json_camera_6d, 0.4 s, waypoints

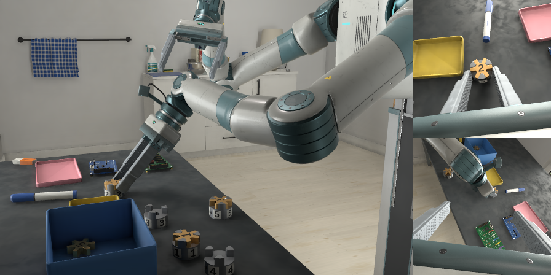R -53 -180 1101, -25 81 -53, -97 -18 19, 128. L -191 101 934, -60 80 -5, -37 -22 90, 43. Camera 345, 0 -97 -23
{"right": {"position": [-0.053, -0.180, 1.101], "rotation": [-0.055, -0.564, -0.824, -0.966, -0.179, 0.187], "gripper": 0.128}, "left": {"position": [-0.191, 0.101, 0.934], "rotation": [-0.712, -0.561, -0.423, -0.367, -0.216, 0.905], "gripper": 0.043}}

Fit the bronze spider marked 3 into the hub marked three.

{"right": {"position": [-0.053, -0.180, 1.101], "rotation": [-0.055, -0.564, -0.824, -0.966, -0.179, 0.187], "gripper": 0.128}, "left": {"position": [-0.191, 0.101, 0.934], "rotation": [-0.713, -0.560, -0.422, -0.367, -0.215, 0.905], "gripper": 0.058}}
